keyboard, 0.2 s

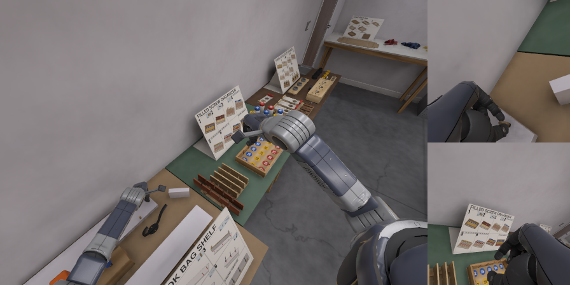R 112 422 437, -5 97 25, -19 -26 95, 9, tips 15 30 125, 15 64 125, 6 44 74, -10 40 66, -21 40 59. L -312 796 416, 0 100 0, 37 0 -93, 0, tips 15 -37 125, 16 -57 125, 6 -44 69, -10 -41 62, -21 -40 56. Base. Camera 1707, 0 71 70, 100 0 0

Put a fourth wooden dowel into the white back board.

L> a1 f4
